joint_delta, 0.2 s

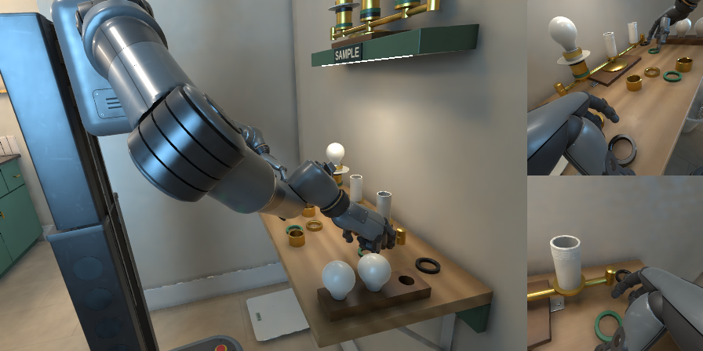R joints 13 65 -62 109 -3 -57 138, 503 -275 34, 28 29 -92, 64 -76 -5, 47, tips 17 4 123, 27 89 124, 6 44 75, -13 40 67. L joints 14 64 -54 115 67 -32 11, 418 142 34, -27 -30 -91, -79 61 4, 47, tips 16 -3 123, 27 -89 124, 6 -44 75, -13 -40 66. Torso joints 778. Base. Camera 124 -769 421, 27 91 -33, 95 -31 -9

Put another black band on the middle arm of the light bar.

R499484492474486512508494t501504494i500495493m500500500r500500500 L502481490472502508483494t501496494i500505493m500500500r500500500
